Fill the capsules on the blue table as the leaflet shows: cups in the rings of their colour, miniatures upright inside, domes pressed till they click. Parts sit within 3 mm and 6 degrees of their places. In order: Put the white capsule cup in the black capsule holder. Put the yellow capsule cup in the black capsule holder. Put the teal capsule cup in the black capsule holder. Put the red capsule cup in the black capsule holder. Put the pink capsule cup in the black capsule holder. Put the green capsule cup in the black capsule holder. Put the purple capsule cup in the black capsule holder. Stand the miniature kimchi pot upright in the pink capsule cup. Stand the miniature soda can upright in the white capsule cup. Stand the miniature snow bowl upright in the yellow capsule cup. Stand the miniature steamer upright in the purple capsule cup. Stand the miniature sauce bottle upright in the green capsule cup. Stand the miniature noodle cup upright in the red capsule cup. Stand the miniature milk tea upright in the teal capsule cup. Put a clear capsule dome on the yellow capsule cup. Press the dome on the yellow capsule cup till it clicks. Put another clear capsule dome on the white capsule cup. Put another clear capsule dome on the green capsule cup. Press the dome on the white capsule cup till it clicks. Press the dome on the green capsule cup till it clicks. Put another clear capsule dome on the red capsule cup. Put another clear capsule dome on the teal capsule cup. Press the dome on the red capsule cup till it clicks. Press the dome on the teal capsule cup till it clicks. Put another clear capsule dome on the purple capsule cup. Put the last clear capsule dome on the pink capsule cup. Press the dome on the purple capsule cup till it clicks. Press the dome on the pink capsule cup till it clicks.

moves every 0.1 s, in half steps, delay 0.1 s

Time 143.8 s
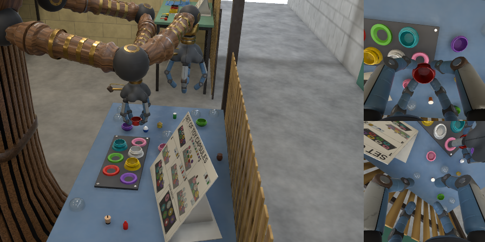C529 R510655606500600500511500599070t500455678i545500679m500545679r455500679e465599514 L455704614500600500426500567049t500533679i536500679m500465679r466500679e461615712

R496500499 L464500397498498499500e530526397
L464500397498496499500e524524395
L464502397e518524393
L462508396497498501500e511524393
L465518400e504524396
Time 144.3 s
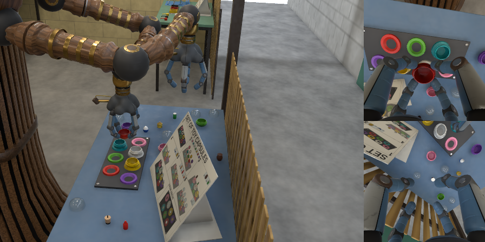C529 R510655606500600500511500599070t500455678i545500679m500545679r455500679e465599514 L445705585500600501424500565049t500533679i536500679m500465679r466500679e467622682

L467532404498498499500e496530397
L470550416498496499500e488536412
L475570434
L485574458
L493564483
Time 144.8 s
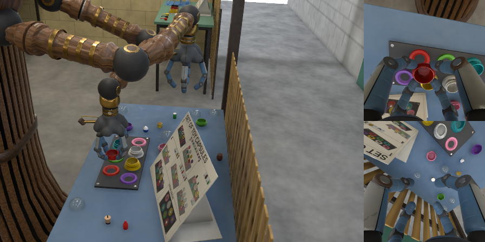C529 R510655606500600500511500599070t500455678i545500679m500545679r455500679e465599514 L437718562499600501423499563049t500533679i536500679m500465679r466500679e464632659

L498548496497498498500e490520498
L499530502
L501514503
hold
Li486499495m501513496r512500495
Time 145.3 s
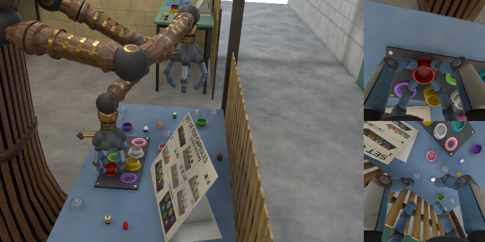C529 R510654606500600500511500599070t500455678i545500679m500545679r455500679e464599514 L437727560500600500422500562049t500533679i536500679m500465679r466500679e462635659

hold
hold
R493514500500506500500 Lt500490497m501514495
R486532500500512500500
R475560497498516499500
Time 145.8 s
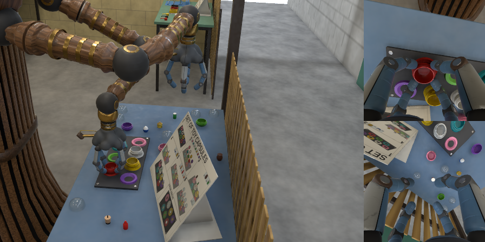C529 R509657606500600500515500599070t500455678i545500679m500545679r455500679e464601513 L437727560500600500422500562049t500533680i535500679m500465679r466500679e462635659

R466582496498518499500e486550485
R462594495500520500500e483556483
R462598495500520500500e480558484
R462602495500520500500e477562487
R462602495500520500500e475564487
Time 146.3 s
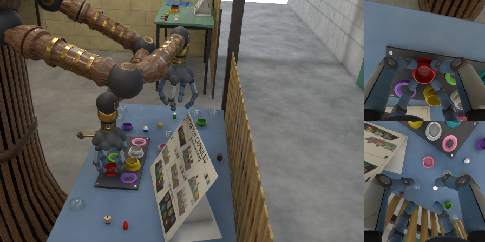C529 R500681605500600499533501595070t500455678i545500679m500545679r455500679e459617509 L437727560500600500422500562049t500533680i535500679m500465679r466500679e462635659

R463602497500520500500e472564491
R466600496500518500500e473560493
R471596497501518498500e473556496
R478586497501520498500e477550498
R488560499500518500500
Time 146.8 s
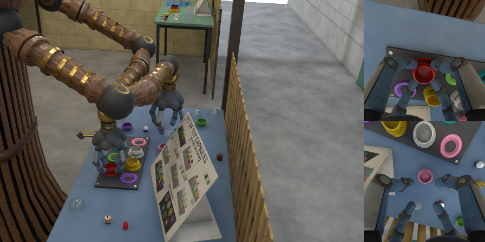C529 R491709604500600500550500587070t500455678i545500679m500545679r455500679e452633508 L437727560500600500422500562049t500533680i535500679m500465679r466500679e462635659

R494536501500512500500
R497516501500506500500
R497504501
hold
R497500501
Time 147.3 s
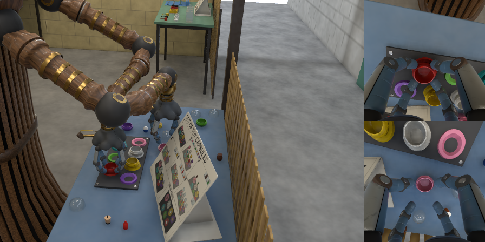C529 R490716604500600500557501582070t500455678i545500679m500545679r455500679e451636509 L437727560500600500422500562049t500533680i535500679m500465679r466500679e462635659

L497500501
hold
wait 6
Lt501490495m501513495r511500495
L500502500t500495498i493500498m501506498r506500498
L500504500t500501500i500500501m500501500r500501500
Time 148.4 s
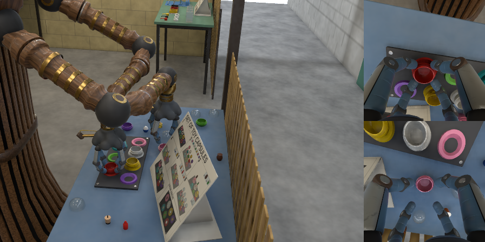C529 R490716604500600500557501582070t500455678i545500679m500545679r455500679e451636509 L437727560500600500422500562049t500533680i535500679m500465680r466500679e462635659

Li501500500m500499500r499500500
Lt500501500i502500500m500498500r499500500
Lt500501500i502500499m500498500r498499500
Lt500503500i503500500m500497500r497499500
Lt500509499i507500500m500493500r492499500
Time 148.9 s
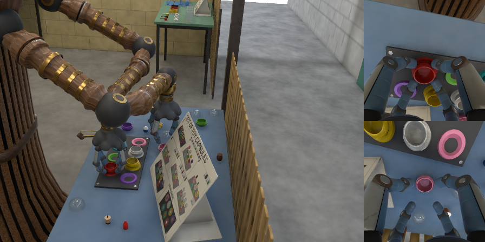C529 R490716604500600500557501582070t500455678i545500679m500545679r455500679e451636509 L437727560500600500422500562055t500537680i538500679m500462680r463500679e462635659

Lt500507499i505500500m500495500r494500500
L499486502t500503499i502500499m500497499r497500500
L497472505m500500499
L496460524
L493456549502502501500t500502500i503500500m500497500r498500500e514476544
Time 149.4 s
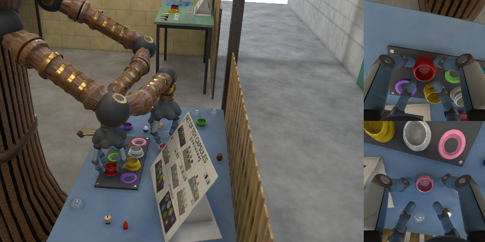C529 R490716604500600500557500582070t500455678i545500679m500545679r455500679e451636509 L437723561500600499422501563066t500543679i542500679m500458679r457500679e463633661

L491466576e513476570
L487480596500502500500e506484589
L489490604e499488599
L488496606502502501500e492488599
L486500607e486486597
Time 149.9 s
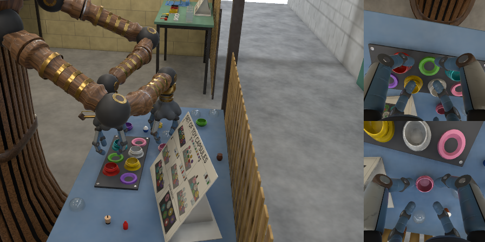C529 R490716604500600500557500582070t500455678i545500679m500545679r455500679e451636508 L435716585500600499423501564071t500545679i545500679m500455679r455500679e464628686

R497504501 L486504607502504501500e482482600
R497518501 L488504606e479478600
R497534501 L490504605503502499500e475474599
R497546501 L499502607503502499500e469466600
R497550501t500502500i498500500m500498500r502500500 L508502605502502501500e464458601
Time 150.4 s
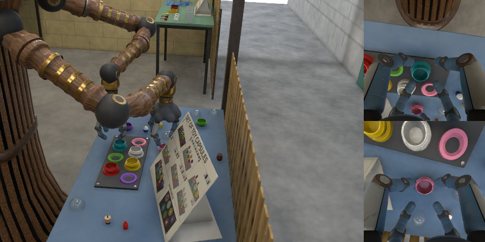C529 R490721604500600499557501582070t500455678i545500679m500545679r455500679e449639510 L432717614501600499425501566071t500545679i545500679m500455679r455500679e457622715

R497542501t500508500i492500500m500492500r508500500 L520502601502502501500e462452598
R497528501t500511500i489500500m500489500r511500500 L532502598502502501500e460446589
R497514501t500511500i489500500m500489500r512500500 L547500591502502501500
R498506499t500501499i497500499m500497499r503500499 L562498582502502501500
Rt500503498i495500497m500494497r505500497 L575498571502502501500
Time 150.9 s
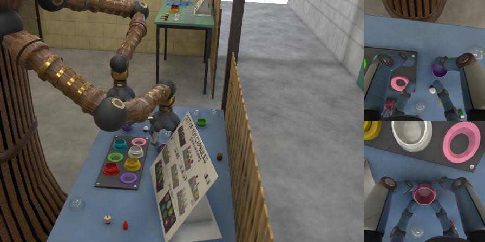C529 R490729604500600499557501582051t500465679i536500679m500536679r464500679e448642511 L442717641500600499426500568071t500545679i545500679m500455679r455500679e446607740

Rt500506496i491500495m500490495r510500495 L583498560e483450532
Ri490500496 L589496547501502498500e492458519
R498498499t500506498i491500497 L595496539501504498500e500466507
R498486499 L598496531e508474496
R498468499 L601496523500502500500e511484491
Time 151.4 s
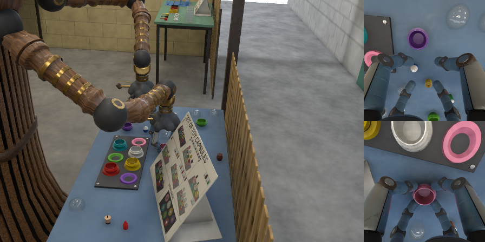C529 R490729604500600499557501582050t500465678i535500678m500535678r465500678e448641511 L467716656500600500428500569071t500545679i545500679m500455679r455500679e444596744

R488442504 L602494517e518490481
R472422509 L601494516501502498500e520494478
R448428520 L602494515e522496476
R423450530500500500500 L600496513499502497500e525498471
R407482536 L602494515499504497500
